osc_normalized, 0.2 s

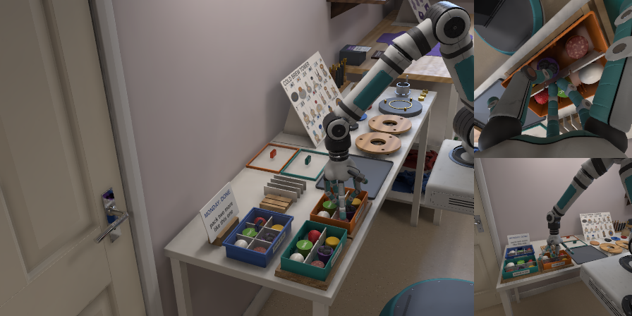R 398 244 70, -12 0 -99, 99 -2 -12, 14, tips 0 -15 146, 112 -37 129, 9 12 147, -9 12 147, -111 -36 131. Base. Camera -2 1631 988, 43 -77 -47, -89 -46 -6

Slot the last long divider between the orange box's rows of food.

[0.003, -0.003, 0.132, 0.000, 0.000, 0.000, 0.81, 0.000, 0.000, 0.000, 0.000, 0.000, 0.000, -0.007, -0.003, -0.005, 0.000, 0.000, 0.000, 0.000, 0.000, 0.000, 0.000, 0.000, 0.000]
